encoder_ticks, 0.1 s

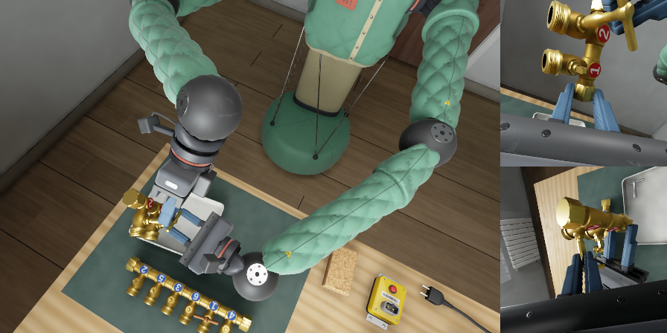R joints 93 29 -73 78 -123 89 131, 1035 -177 281, 56 -14 -81, -83 -8 -56, 6. L joints 85 6 -88 41 -3 65 -80, 1013 -204 185, -18 -98 1, -95 17 25, 28. Torso joints 528. Camera 1142 -24 767, -46 -11 -88, -38 92 8
3101,2382,1216,2931,646,3064,3538,6,3011,2115,1048,2519,2018,2785,1137,28,528

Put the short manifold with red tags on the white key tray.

3096,2387,1224,2931,657,3055,3530,0,3008,2117,1053,2522,2019,2784,1126,0,529
